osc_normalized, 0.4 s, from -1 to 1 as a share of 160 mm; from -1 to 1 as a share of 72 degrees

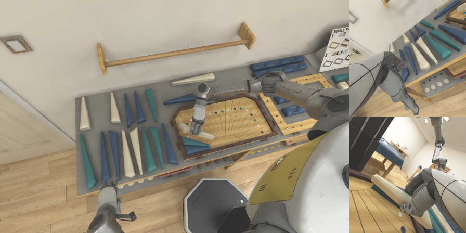R 461 -111 906, -17 41 -90, -49 76 44, 26, tips 15 26 135, 25 68 135, 6 69 135, -11 70 131. L 481 399 974, 0 0 -100, -91 42 0, 104, tips 9 10 133, 25 -112 135, 6 -113 135, -11 -113 131. Base. Camera 279 302 1839, 31 -37 -88, -71 -70 4

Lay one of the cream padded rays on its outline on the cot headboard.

[-0.003, 0.023, -0.002, 0.003, -0.001, -0.020, 0.77, -0.006, 0.000, 0.000, 0.000, 0.000, 0.000, 0.000, 0.000, 0.000, 0.000, 0.000, 0.000, 0.000, 0.000, 0.000, 0.000, 0.000, 0.000, -1.00, 0.000, 0.000, 0.000, 0.000, 0.000, 0.000, 0.000, 0.000, 0.000, 0.000, 0.000, 0.000, 0.000, 0.000, 0.000]
